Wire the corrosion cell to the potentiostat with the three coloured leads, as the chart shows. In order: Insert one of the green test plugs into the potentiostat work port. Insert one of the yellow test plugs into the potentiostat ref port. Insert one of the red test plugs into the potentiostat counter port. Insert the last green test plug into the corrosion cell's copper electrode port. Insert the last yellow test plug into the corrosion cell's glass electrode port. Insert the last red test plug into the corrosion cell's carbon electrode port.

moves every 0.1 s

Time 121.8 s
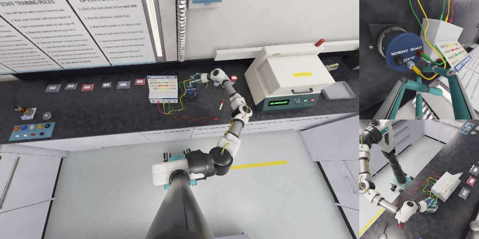C569 R526734437434568533439427531047t500554655i516509699m484509700e600680327

hold
hold
Ri480489492m520489492
hold
Ri482490492m518490492
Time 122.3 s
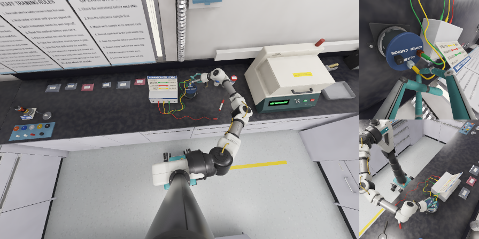C569 R526734437434568533439426530033t500554655i508502696m493502696e600680327

Ri480492490m521492490
hold
Ri480495491m520495491
Ri480496492
hold
Rm520495492
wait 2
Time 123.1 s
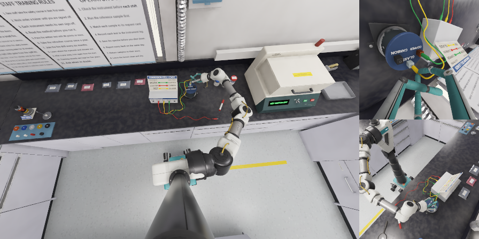C569 R526734437434568533439426530032t500554655i507499695m493500695e600680327

R500503498
R501506498
R502510497
R502514497
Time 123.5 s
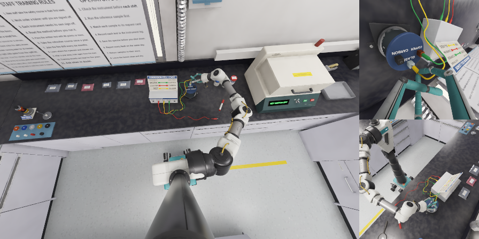C569 R527734437434567533440426530033t500554655i507502695m493501696e600681328

R502518497
R502521497
R502521497i480491491m520490491
R502519498i480489491
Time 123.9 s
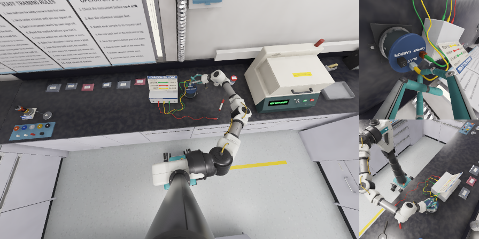C569 R528737438433566534440425529037t500554655i508507696m494507696e600682328

Ri483490493m516490493
hold
Rm516488493
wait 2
R499510498
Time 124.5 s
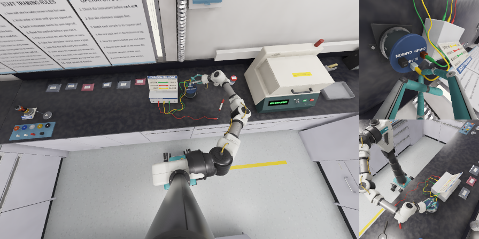C569 R528738439433566534441425529039t500554655i508510696m494509696e600683328

R498505498
R496498499
R495491500
R496488500
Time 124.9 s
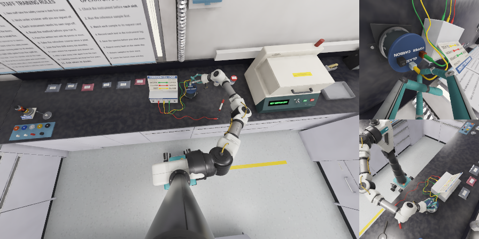C569 R527736438434567533440426530034t500554655i508504696m494504696e600682328

R497488499
Ri484496494m515497494
R498493498i486498495
Ri486497495m515498495
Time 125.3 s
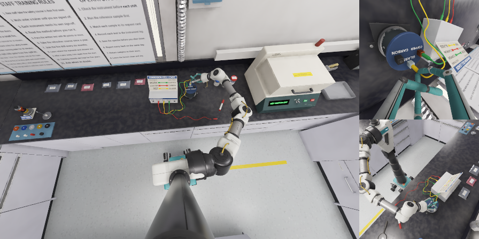C569 R526734437434568532439427530031t500554655i506499695m495498695e600680327

Rm515497494
Ri486496494
hold
hold
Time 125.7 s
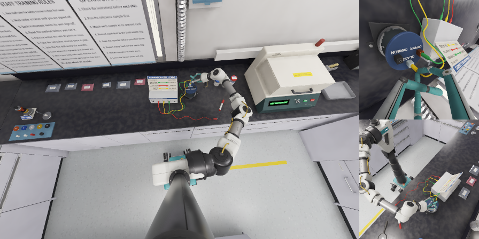C569 R526734437434568533439426530032t500554655i507497695m496497695e600680327

hold
Ri513508502m487508502
Ri512507501m487507501
Ri513507501m487507501
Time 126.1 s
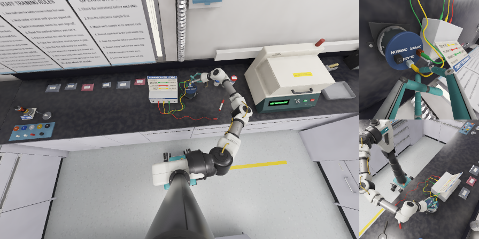C569 R526733437434568533439426530042t500554655i515502696m487503696e600680327

Ri507506502m492506502
Ri500504503m499504503
Ri496503503m502503503
hold
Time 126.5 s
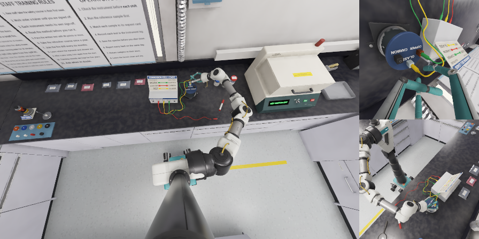C569 R526733437434568533439426530050t500554655i519508699m482508699e600680327

Rm502500500
Rm501500500
Ri499500500m501500500
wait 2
R503496496500499498500
R508493493500499496500
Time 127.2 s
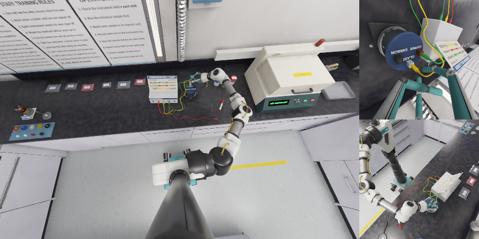C569 R526733437434568532439427530047t500554655i515508699m485509699e600680327

R517488487498497491500
R524486479497496485500
R531485468496495481500
R535488458495494478500
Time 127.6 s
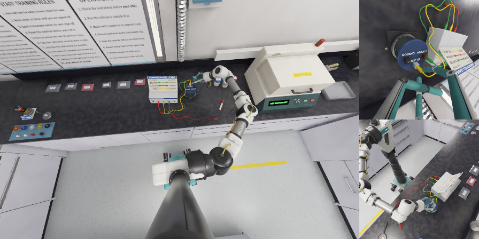C569 R535730430444578528428437529047t500554655i515508699m485509699e605672325

R536492451494494478500
R534497447494493477500
R530503445494493477500
R526507444494493477500e519481483
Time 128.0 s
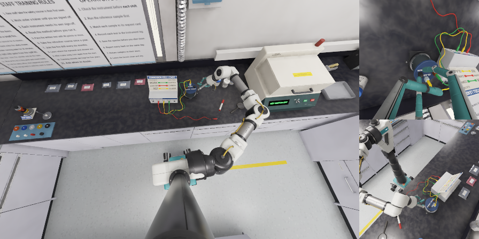C569 R548730412465592519412461526047t500554655i515508699m485509699e614663319

R524511443494494478500
R522514443494494478500
R521517443494494477500
R519520444494494477500
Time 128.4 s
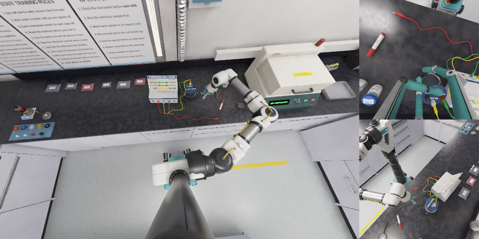C569 R558735392490599512403488521047t500554655i515508699m485509699e620658314

R518524445494494477500
R517527446494494478500
R518531447494494478500
R518534450494494478500e497506503
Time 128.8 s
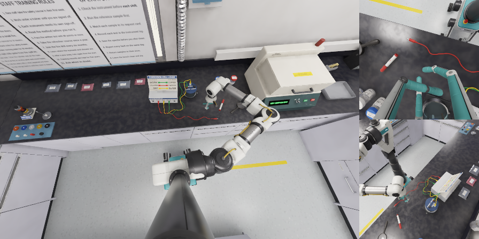C569 R567745373517598505402516514047t500554655i515508699m485509699e621659312

R518538455494494477500
R517539462495494477500
R514538472495493477500
R512533481495494479500
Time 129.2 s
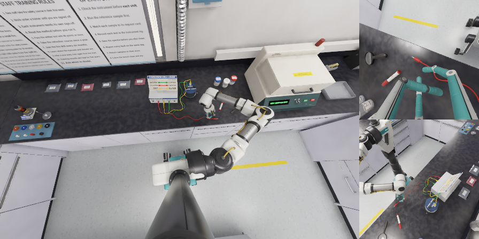C569 R575758359543590502410542505047t500554655i515508699m485509699e617663316

R508524490496495483500
R505516495497497489500
hold
R501503498
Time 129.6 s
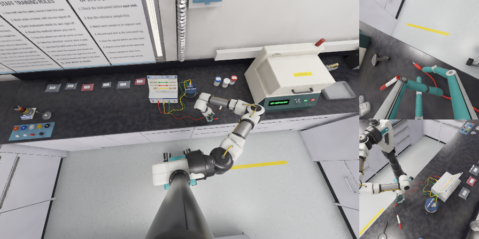C569 R579765357556583500417556499047t500554655i515508699m485509699e611668322

hold
hold
hold
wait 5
R507503500
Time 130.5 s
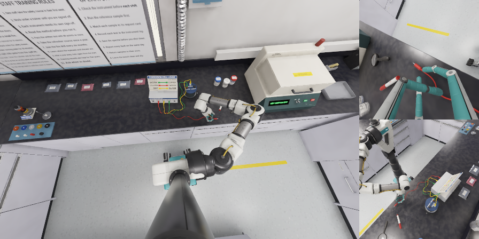C569 R579765357556583500417556498047t500554655i515508699m485509699e611668322

R514507500501501499500
R520514499
R520517499
R514517498
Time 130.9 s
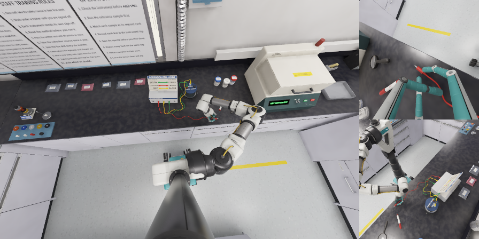C569 R585770357557582500418557500047t500554655i515508699m485509699e613669320

R507513499
hold
hold
Ri500503500m499502501
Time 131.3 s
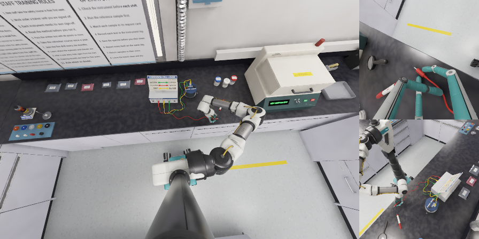C569 R587773357557582501418557500046t500554655i515507699m485507699e614670319

Ri500505501m499503502
Ri500506501m499505502
Ri489499500m509498501
Ri484494494m516493494
Ri487494495m514494494
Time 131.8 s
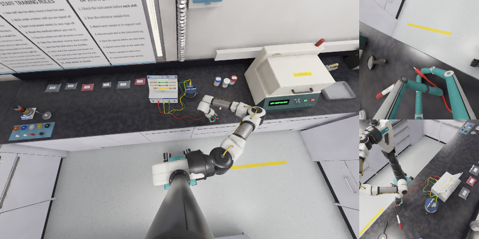C569 R587773357557582501418557500038t500554655i510505698m490504699e614670319

Ri491498496m511499495
Ri491502498m509503498
Ri491501497
Ri491499497
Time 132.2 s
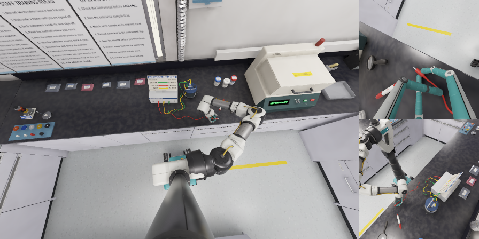C569 R587773357557582501418557500039t500554655i510506698m490505698e614670319

hold
hold
hold
R499494499e501496500
R499488499500501501500e504492498
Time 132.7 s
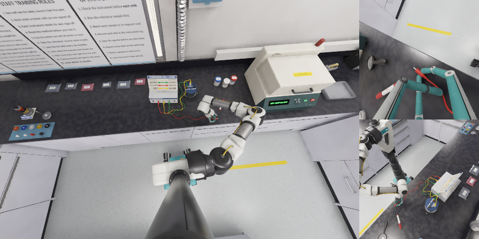C569 R587773357557582500418557500039t500554655i510506698m490506698e614670319

R499476501501502504500
R498465504502503509500
R496454509504504514500
R494447515504505519500
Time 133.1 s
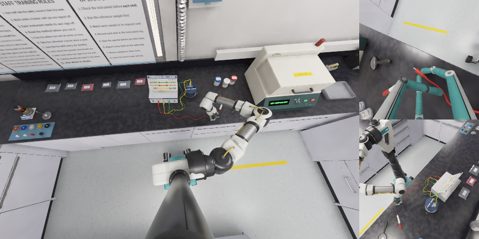C569 R586763358549587501413549503039t500554655i511506698m490506699e619664314

R491445523505506521500
R488447529505506522500
R485452534505506522500
R482456537505506522500
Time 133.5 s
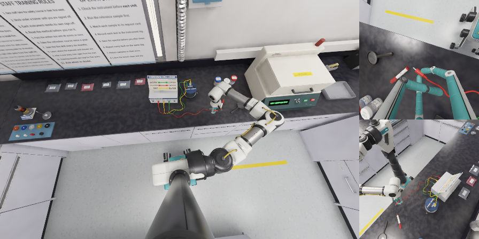C569 R581745368525597503404525512039t500554655i511506698m490506699e626657306

R480462540505506522500e504491495
R478466542506506522500
R477470544506506523500
R476474545506506523500
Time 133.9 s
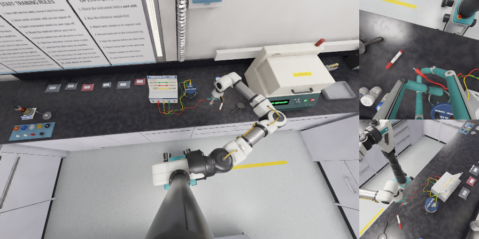C569 R572734384499600508402497520039t500554655i511506698m490506699e626655306

R475478546505506523500
R473482547506506522500
R471486547506506522500
R470491547506506522500
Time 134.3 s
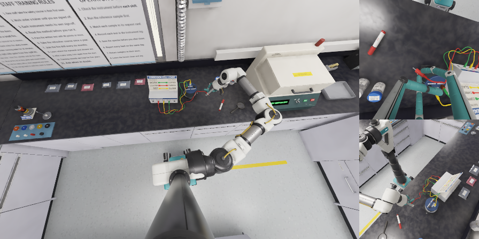C569 R561727401473595515408470526039t500554655i511506698m490506699e622658311

R469495546506506522500
R468500546506506522500
R468506542506506523500
R468511537506507523500
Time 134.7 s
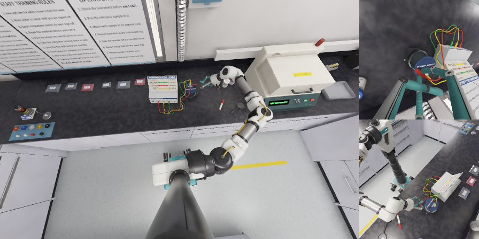C569 R548726418450583523422445529039t500554655i511506698m490507699e616665317

R472515528506507522500
R477516520506506520500e492530500
R484514512504505515500
R489509506503503509500
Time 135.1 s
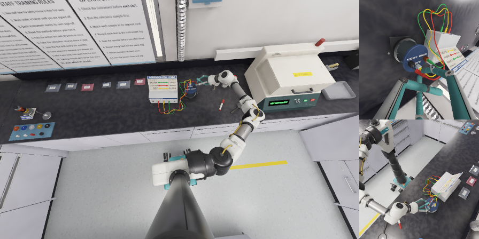C569 R539731427434568532440426531039t500554655i511506698m490507699e613674318

R493504502
hold
hold
hold
hold
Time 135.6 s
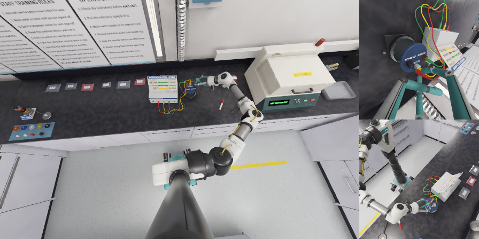C569 R537732428432565533443424530039t500554655i511506698m490507699e612676318

hold
R499499498498503502500
R499499498495505504500
R499499498493507505500
R499498498493507504500
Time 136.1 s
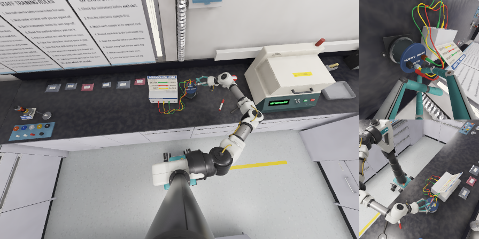C569 R537732428431564534447423537039t500554655i511506698m490507699e612676317

R499499498495505503500
R499498498
hold
hold
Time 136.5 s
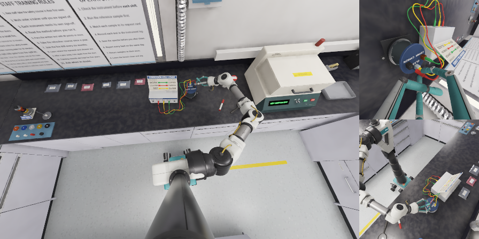C569 R537732428431564534451424542039t500554655i511506698m490507699e613676317

hold
R498501499499501500500
R497504501
R496505502
R496506503
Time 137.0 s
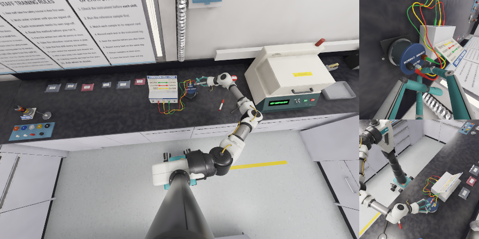C569 R537734429431564534451424544039t500554655i511506698m490507699e612677318

R496505502
R496505501
R497504500
R499504499
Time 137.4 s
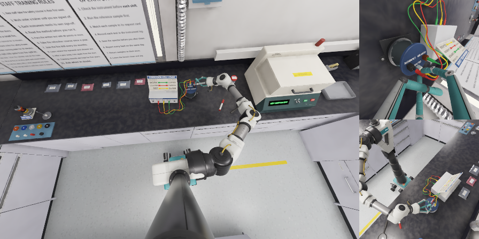C569 R536736430431564534451424544039t500554655i511506698m490507699e610678319

hold
hold
hold
Ri487493496m512491495
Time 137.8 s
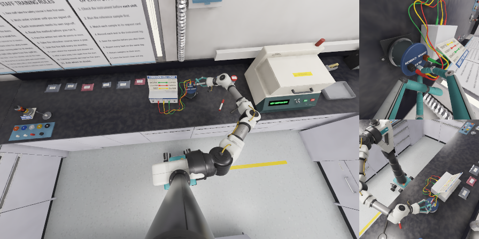C569 R536737430431564534451424543040t500554655i511506698m491508699e610679319

Ri476486488m522484488
Rm522485489
Ri477493490m521491490
Ri480500493m521495492
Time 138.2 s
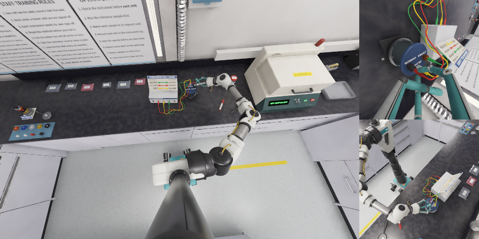C569 R536736430431564534452424543036t500554655i509497695m491502697e610679319

Ri481502494m520494492
hold
hold
hold
R499502499
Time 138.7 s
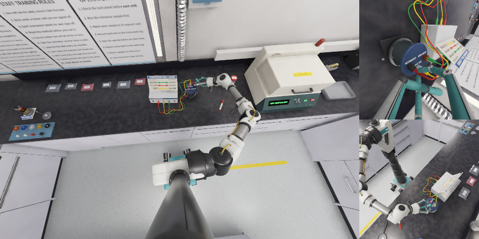C569 R536736430431564534452424543036t500554655i509498695m491503697e610679319

R499504499
R499506499
R499506499
R499504498
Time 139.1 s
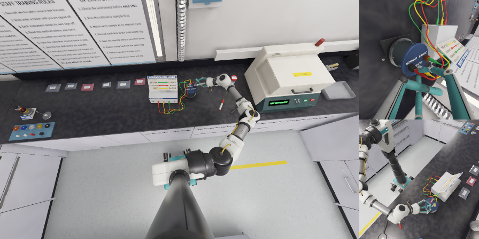C569 R536737430431564534452424543036t500554655i509499695m491504697e610679319

hold
hold
hold
Ri514508499m487507499
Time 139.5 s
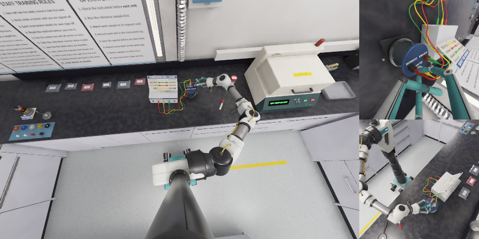C569 R536738430431563534452424543036t500554655i509499695m491504697e610679319

Ri511507497m487507498
Ri512506497m487507498
Ri505504502m495503502
Ri498502505m503499503
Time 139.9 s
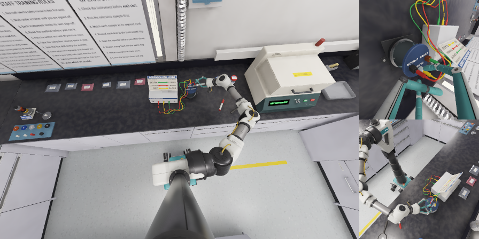C569 R536739430431564534451424544055t500554655i522508695m478512697e610680319

R499498499i494501505m506497504
Ri494500504
Ri497500502m503499501
hold
hold
